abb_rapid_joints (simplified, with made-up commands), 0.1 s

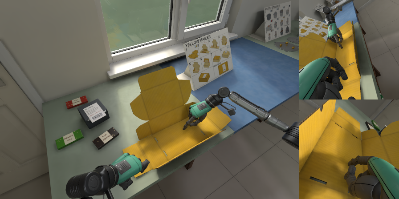R joints 56 27 -35 76 78 -76 -55, 592 -102 3, 3 11 -99, 21 97 11, 0, tips 33 78 94, 29 109 122, 5 40 64, -10 38 59, -22 38 55. L joints 27 55 1 107 98 -89 -53, 463 284 108, 4 -13 -99, -25 96 -13, 22, tips 16 -22 106, 17 -73 107, 6 -43 74, -10 -41 66, -21 -39 60. Torso joints 168. Base. Camera 265 330 679, 63 -33 -70, -48 -88 -2
T_ROB_R: MoveAbsJ [55.9,26.9,-34.8,76.4,77.5,-76.1,-55.1], v10, fine, tool0;
T_ROB_R: g_MoveTo 0.0;
T_ROB_R: Set_thumb [32.6,78.2,94.3];
T_ROB_R: Set_index [29.1,109.4,121.6];
T_ROB_R: Set_middle [5.3,39.8,63.9];
T_ROB_R: Set_ring [-9.6,37.9,59.1];
T_ROB_R: Set_little [-21.9,37.6,54.7];
T_ROB_L: MoveAbsJ [27.5,55.2,1.3,106.6,98.0,-89.2,-53.0], v10, fine, tool0;
T_ROB_L: g_MoveTo 21.5;
T_ROB_L: Set_thumb [16.3,-21.6,106.3];
T_ROB_L: Set_index [16.6,-73.0,107.4];
T_ROB_L: Set_middle [6.1,-43.3,74.1];
T_ROB_L: Set_ring [-10.1,-40.5,66.1];
T_ROB_L: Set_little [-21.5,-39.1,59.7];
Set_torso [167.6];
Set_base [0.0,0.0,0.0];

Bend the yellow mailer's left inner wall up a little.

T_ROB_R: MoveAbsJ [56.5,26.6,-36.7,75.5,75.0,-76.4,-54.5], v100, fine, tool0;
T_ROB_R: Set_thumb [32.5,79.1,93.7];
T_ROB_R: Set_index [26.5,87.4,126.6];
T_ROB_R: Set_middle [5.2,39.9,63.8];
T_ROB_R: Set_ring [-9.7,38.0,59.0];
T_ROB_R: Set_little [-21.7,37.7,54.6];
T_ROB_L: MoveAbsJ [28.2,55.1,0.7,106.1,97.9,-89.4,-53.0], v30, fine, tool0;
T_ROB_L: g_MoveTo 19.4;
T_ROB_L: Set_thumb [41.3,-36.6,108.3];
T_ROB_L: Set_index [16.6,-93.5,113.4];
T_ROB_L: Set_middle [5.6,-48.8,92.6];
T_ROB_L: Set_ring [-10.1,-40.0,75.1];
T_ROB_L: Set_little [-21.3,-38.6,61.7];
Set_base [0.0,0.1,0.0];
